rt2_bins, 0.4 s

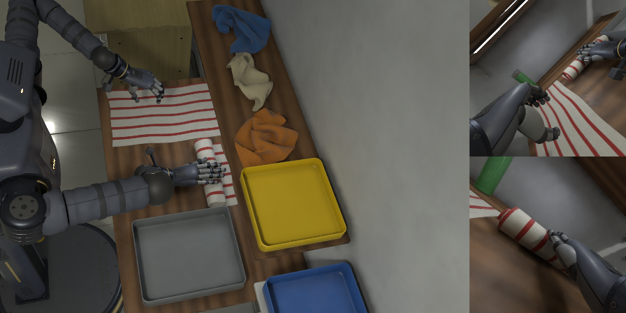R 569 36 859, 52 0 -85, 85 0 52, 29, tips 55 104 73, 27 144 97, 4 153 103, -18 145 97, -40 123 85. L 428 300 1013, 17 -4 -98, -95 25 -17, 59, tips 15 -10 124, 21 -84 125, 4 -84 125, -13 -85 121, -27 -87 110. Base. Camera 297 -816 2424, 23 50 -84, 97 -23 12

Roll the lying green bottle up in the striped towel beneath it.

0 146 128 127 128 128 128 175 128 128 128 128 128 128 128 127 129 128 128 128 128 128 128 128 128 128 128 128 128 98 128 128 128 128 128 128 128 128 128 128 128 128 128 128 128 128 128 128
